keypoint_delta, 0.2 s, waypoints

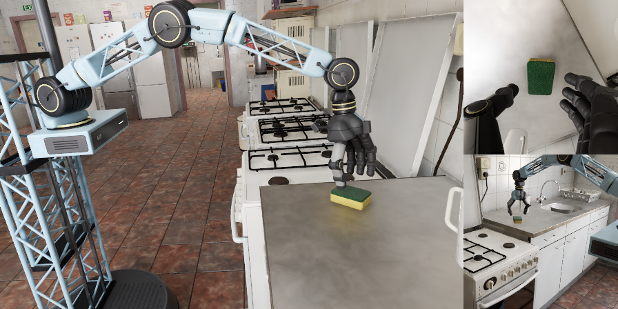R 301 383 819, 10 99 -10, 71 -1 70, 86, tips 0 -56 176, 30 53 178, 0 53 178, -30 53 178. Camera 467, -3 34 94, 100 8 0

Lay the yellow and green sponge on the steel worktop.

R491461505497501497505500501t500500500i500500501m500501501r500500500
